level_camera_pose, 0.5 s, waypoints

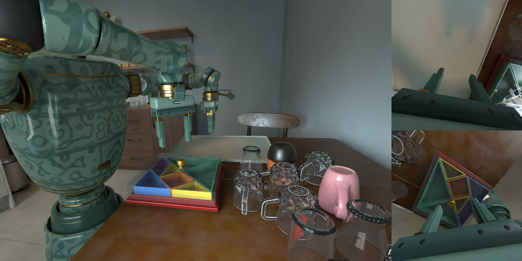R -64 153 506, 0 100 1, -85 0 -53, 70. L 61 194 797, 0 100 0, -21 0 -98, 60. Base. Camera 310, -1 25 97, 100 5 0
R484538377500600501415500447070 L515548449500600500479500402060 B500500500

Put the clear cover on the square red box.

R482538366500600500415500447070
